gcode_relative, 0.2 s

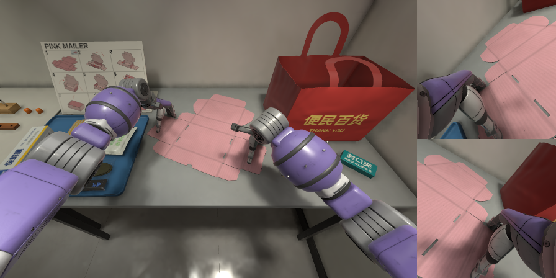R 550 -168 780, -9 4 -99, 91 -40 -10, 96, tips 15 -12 123, 21 106 124, 4 107 125, -13 107 122. L 703 185 780, -9 4 -100, -91 40 10, 96, tips 15 12 123, 21 -106 124, 4 -108 125, -12 -107 122. Base. Head 0 49. Camera 178 0 1264, 66 0 -75, 0 -100 0

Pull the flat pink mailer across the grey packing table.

T1 G91 G1 X-2.5 Y1.7 Z-0.7
T2 G91 G1 X-2.4 Y1.2 Z-0.5
